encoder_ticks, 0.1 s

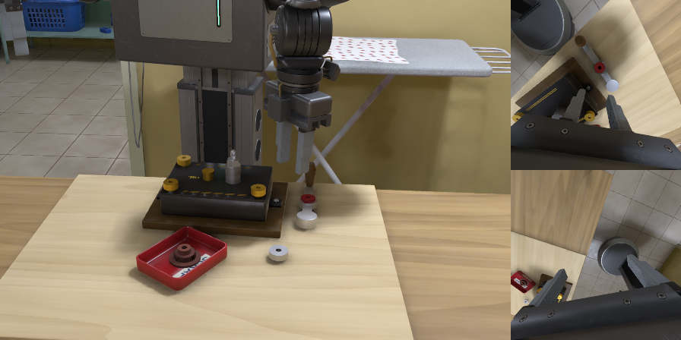R joints 144 23 -126 114 -59 40 -136, 457 -192 1138, 1 1 -100, -73 -68 -1, 110. L joints 118 43 -119 111 -72 15 -65, 499 314 988, 3 -3 -100, 66 75 0, 39. Torso joints 710. Base. Camera 1326 458 1390, -87 -22 -45, -25 97 1
3691,2309,613,3350,1379,2502,497,110,3395,2535,695,3316,1227,2219,1309,39,710,0,0,2048

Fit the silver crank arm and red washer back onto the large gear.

3691,2309,613,3351,1379,2501,497,110,3384,2568,694,3364,1226,2171,1613,39,710,0,0,2048
